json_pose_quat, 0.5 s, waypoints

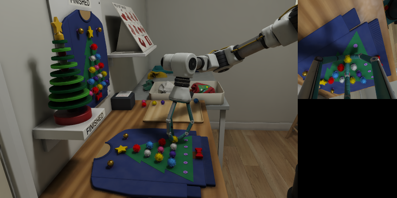R 513 -36 858, 14 23 -96, -50 85 13, 20, tips 0 -15 198, 15 9 198, -15 8 198. Base. Camera 466 717 1281, 17 -93 -32, -98 -16 -6
{"arm": {"position": [0.513, -0.036, 0.858], "rotation": [0.096, -0.253, 0.958, 0.095], "gripper": 0.020, "thumb": [0.000, -0.015, 0.198], "index": [0.015, 0.009, 0.198], "middle": [-0.015, 0.008, 0.198]}, "base": [0.000, 0.000, 0.000]}

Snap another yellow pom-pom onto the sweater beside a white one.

{"arm": {"position": [0.513, -0.035, 0.863], "rotation": [0.092, -0.253, 0.959, 0.092], "gripper": 0.005, "thumb": [0.000, 0.001, 0.193], "index": [-0.007, -0.004, 0.191], "middle": [0.007, -0.004, 0.190]}}
